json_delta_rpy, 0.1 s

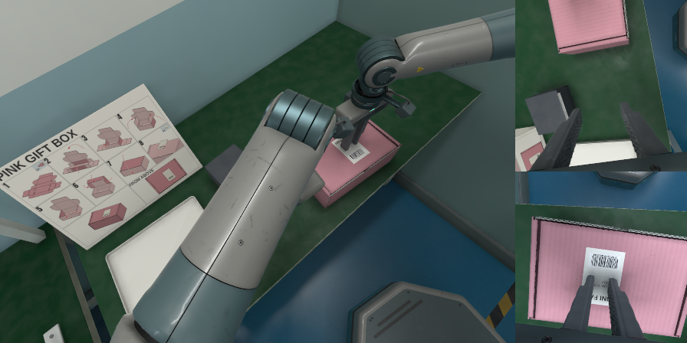R 686 -29 855, 1 0 -100, -4 100 0, 22. L 638 230 962, 21 0 -98, -98 -4 -21, 60. Base. Camera 440 338 1441, 46 -16 -87, -51 -85 -12

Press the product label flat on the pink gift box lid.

{"right": {"position": {"x": 1.0, "y": -0.4, "z": 0.2}}}
